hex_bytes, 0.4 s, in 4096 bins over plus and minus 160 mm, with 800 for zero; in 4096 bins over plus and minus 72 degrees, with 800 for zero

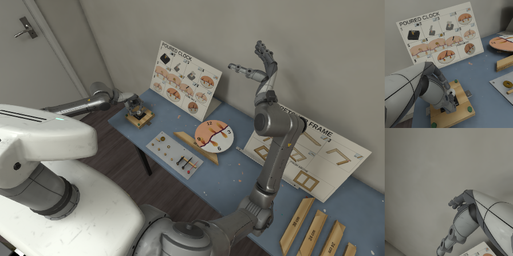R 168 441 580, -65 -17 74, 76 -10 64, 104, tips 9 -10 133, 25 112 135, 7 113 135, -11 113 131. L -300 929 749, 27 94 -21, -64 1 -77, 6, tips 17 -35 122, 19 -66 124, 7 -48 71, -11 -45 64. Base. Camera 1004, 0 82 57, 100 1 0

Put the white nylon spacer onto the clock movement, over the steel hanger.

7FF80080580080080000080080080080080080080080080080080080069D783780800800800FFF8008008008008008008008008008007F37F4800800800
